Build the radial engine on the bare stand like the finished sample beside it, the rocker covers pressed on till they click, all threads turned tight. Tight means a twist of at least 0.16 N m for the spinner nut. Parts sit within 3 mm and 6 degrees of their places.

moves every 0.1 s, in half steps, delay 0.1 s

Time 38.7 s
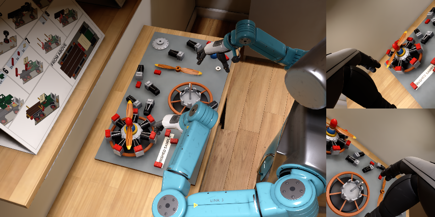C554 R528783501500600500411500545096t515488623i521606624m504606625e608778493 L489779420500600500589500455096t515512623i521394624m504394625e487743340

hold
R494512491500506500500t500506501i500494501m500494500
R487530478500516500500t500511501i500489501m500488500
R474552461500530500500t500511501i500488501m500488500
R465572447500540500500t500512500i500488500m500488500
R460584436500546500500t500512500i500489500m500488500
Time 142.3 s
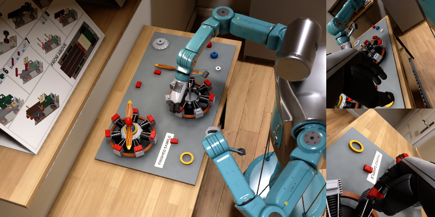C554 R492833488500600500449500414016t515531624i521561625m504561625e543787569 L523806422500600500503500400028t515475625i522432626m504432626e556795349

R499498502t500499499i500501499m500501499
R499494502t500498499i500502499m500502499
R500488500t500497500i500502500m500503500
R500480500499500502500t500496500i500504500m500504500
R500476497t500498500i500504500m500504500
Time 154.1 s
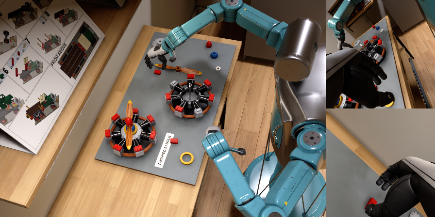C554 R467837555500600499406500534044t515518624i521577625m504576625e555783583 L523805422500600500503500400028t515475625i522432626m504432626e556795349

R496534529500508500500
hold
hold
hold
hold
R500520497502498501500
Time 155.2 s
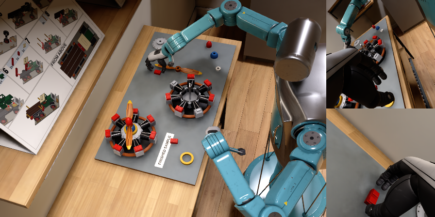C554 R467850559500600500407500537041t515519624i521576625m504575625e554790583 L523806422500600500503500400028t515475625i522432626m504432626e556795349

R500508500t500504500i500496500m500495500
Rt500503500i500496500m500495500
Rt500503500i500496500m500495500
Rt500503500i500496500m500495500
Rt500499500i500496500m500501500
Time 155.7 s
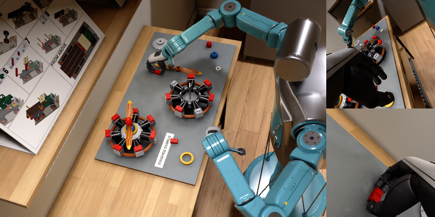C554 R467852559500600500407500537030t515524624i521569625m504568625e554790583 L523806422500600500503500400028t515475625i522432626m504432626e556795349

Ri500496500m500501500
Rt500505499i500499500m500498499
Rt501514497i500495498m500494498
Rt502521495i500491497m501492498
Ri500489497
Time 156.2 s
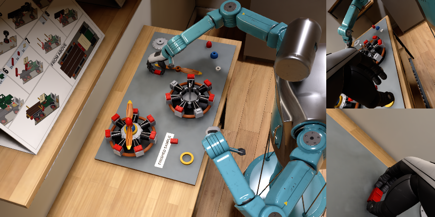C554 R467852559500600500407500537028t515524624i521568625m504567625e554790583 L523806422500600500503500400028t515475625i522432626m504432626e556795349

Rt501519495
Rm500492497
hold
hold
R504482495500494500500
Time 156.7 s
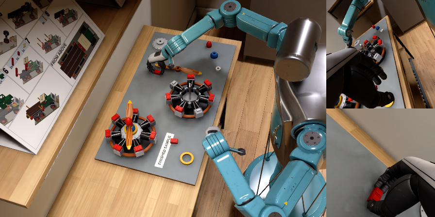C554 R467852559500600500407500537027t516525624i521567625m504567625e554790583 L523806422500600500503500400028t515475625i522432626m504432626e556795349

R511464485500486500500e510478510
R523452465500464500500
R536448444500442500500
R542448432500428500500
R545448429500424500500
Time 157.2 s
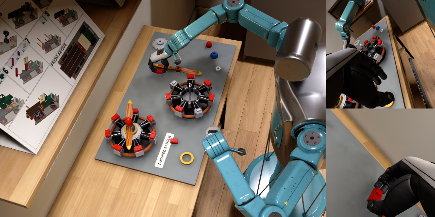C554 R472842550499600500400499506027t516525624i521567625m504567625e560785588 L523806422500600500503500400028t515475625i522432626m504432626e556795349

R545448429500424500500
R546452430501426498500e506484505
R544456430498426499500e500482497
R541464434498430499500e493488492
R531484451500448500500e490500493
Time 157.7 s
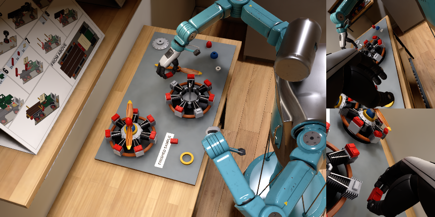C554 R484829532499600500418499443027t516525624i521567625m504567625e561781589 L522805422500600500503500400028t515475625i522432626m504432626e557794349

R520510470501468498500
R506512485498484499500
hold
hold
hold
